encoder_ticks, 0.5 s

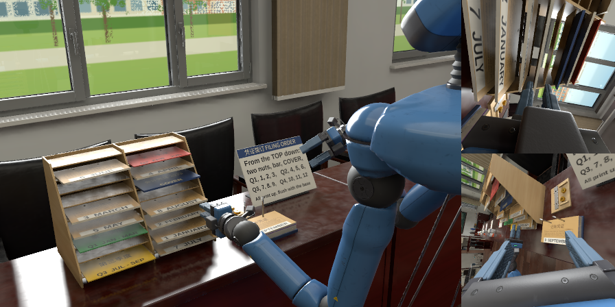R joints 4 32 121 50 -105 -150, 589 -87 1031, 49 70 -51, 25 -68 -69, 94. L joints 11 6 111 23 -30 70, 669 285 909, 100 -1 -3, 3 0 100, 20. Torso joints 501. Base. Camera -483 953 1509, 79 -53 -30, -57 -82 -3
2094,2417,3426,2615,850,344,94,2171,2112,3309,2306,1707,2844,20,501,0,0,2048

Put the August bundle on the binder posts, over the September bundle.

2094,2417,3426,2616,850,344,94,2242,2191,3231,2450,1691,2717,20,501,0,0,2048
